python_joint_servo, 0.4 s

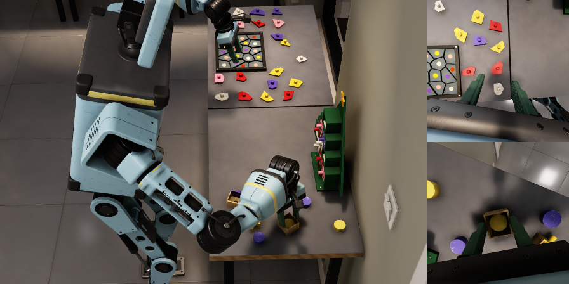R joints 70 36 -74 95 52 -91 111, 489 -222 47, 12 -17 -98, -82 -57 0, 46. L joints 111 96 -104 135 76 -68 26, 347 398 202, 33 -9 -94, -25 -97 0, 51. Torso joints 490. Base. Camera 283 -1342 1639, -1 67 -74, 100 -1 -3
right.servo_j([1.221, 0.632, -1.288, 1.657, 0.900, -1.592, 1.937])
right.gripper.move(0.046)
left.servo_j([1.945, 1.677, -1.820, 2.352, 1.326, -1.179, 0.458])
left.gripper.move(0.051)
torso.move(0.490)
base.move(0.000, 0.000, 0.000)

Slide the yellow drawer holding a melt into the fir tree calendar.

right.servo_j([1.225, 0.633, -1.285, 1.661, 0.903, -1.598, 1.936])
right.gripper.move(0.063)
